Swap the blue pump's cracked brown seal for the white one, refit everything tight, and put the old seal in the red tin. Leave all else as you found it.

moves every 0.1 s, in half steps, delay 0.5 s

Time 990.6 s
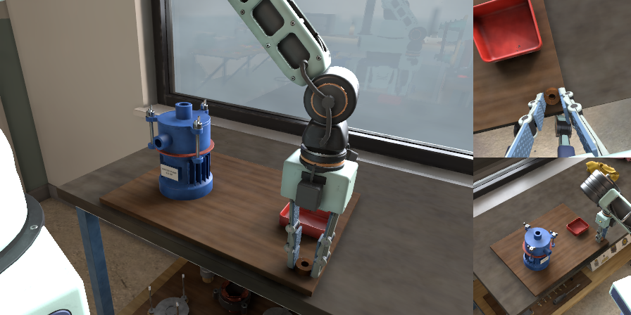C526 R534600355500600500586500449029e472468371

R516452561e470494505
R521468585e476516513
R522490597e487532519
R524504596e499538518
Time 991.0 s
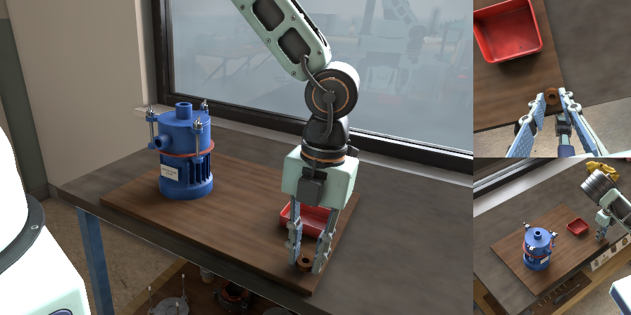C526 R534594357500600500586500449029e470465370

R522508586e509536514
R515508559e507528510
R509504537
R506502517
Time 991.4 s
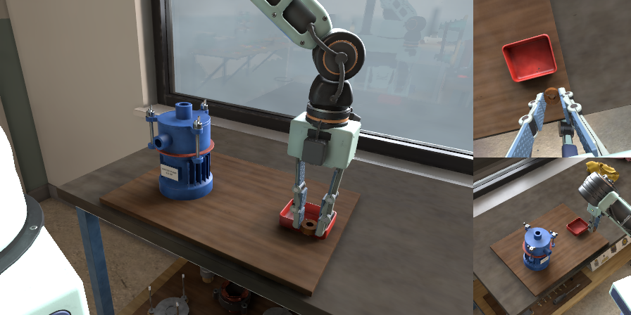C526 R538588373500600499586500449029e466468372

hold
hold
hold
R496522501501502499500
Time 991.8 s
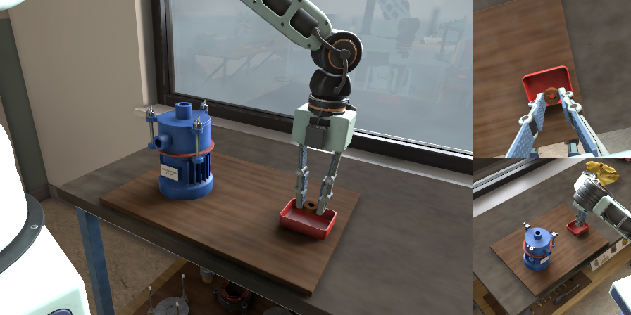C526 R542590387500600499586500449029e467475375

R493542501
R496542501500500500500
R499532501
R500518500
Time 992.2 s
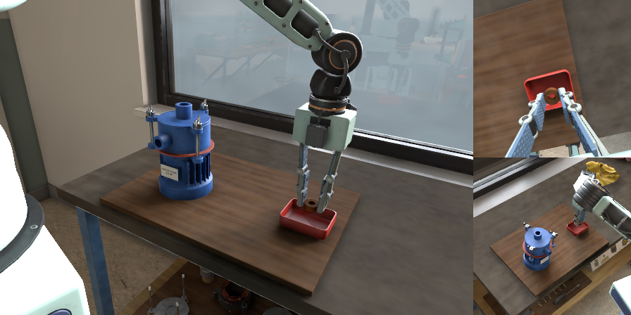C526 R542590387500600500586500449029e467475375

hold
hold
R500500500500500500510
R500500500500500500508
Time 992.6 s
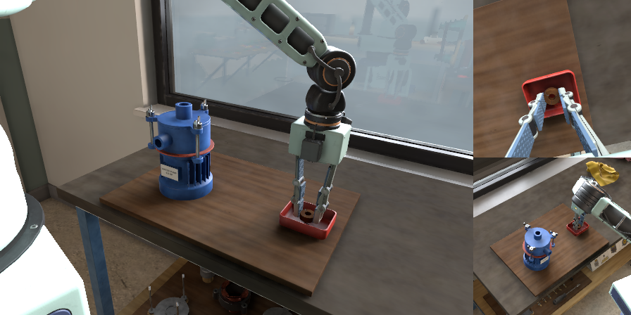C526 R541598388500600500586500449029e469479376

hold
hold
R500496500
R500472500
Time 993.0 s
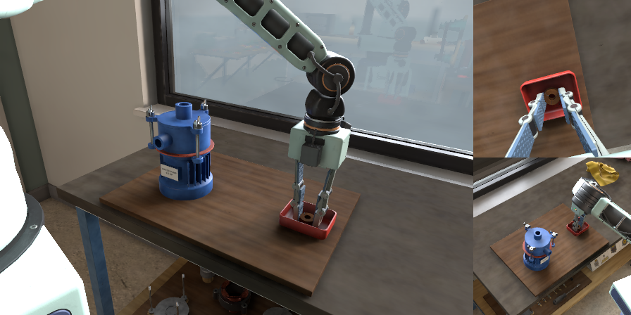C526 R541599388500600500586500449030e469480376

R499442499
R491408492e472446486
R483386483e460430478
R471382469e452420469
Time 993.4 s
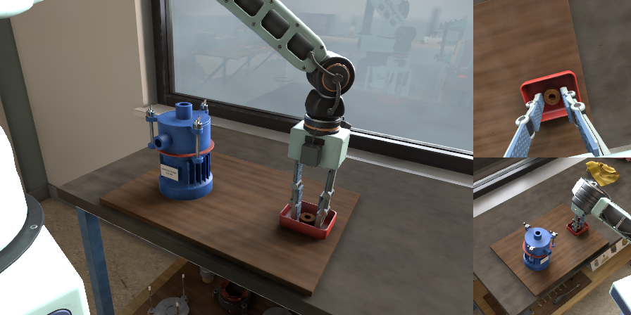C526 R541598388500600500586500449037e469479376

R460394455499500501540e447420462
R446412441499500501540e440422458
R440434436499500501540e442432457
R451460450499500501535
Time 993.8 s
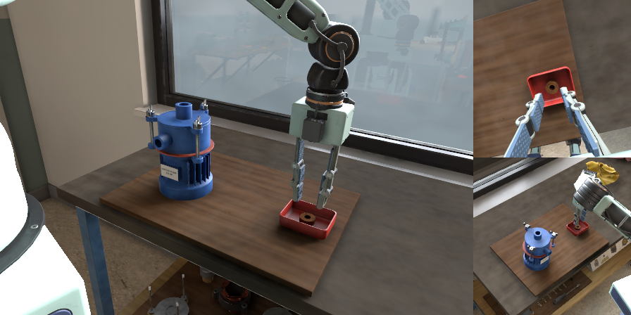C526 R539580386501600501586500449037e463467373

R467480465
R484494482
hold
hold
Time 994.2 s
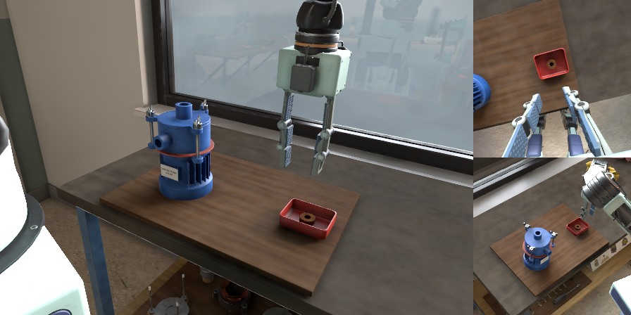C526 R528560375501600501586500448058e450450363

hold
hold
hold
hold
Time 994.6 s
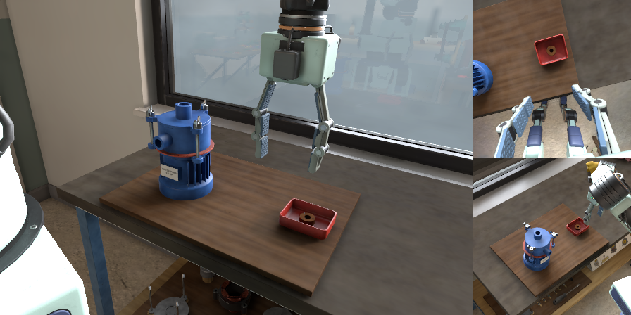C526 R524558370500600501586500449081e446446360

hold
hold
hold
hold
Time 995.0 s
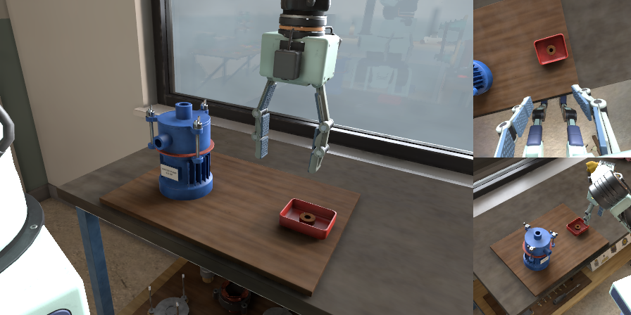C526 R524558370500600500586500449081e447446360

hold
hold
hold
hold
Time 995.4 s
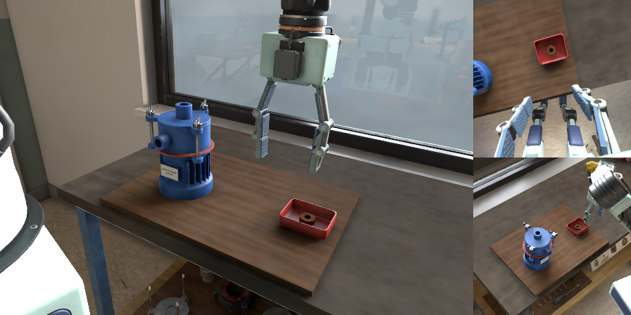C526 R524558370500600500586500449081e447446360

done
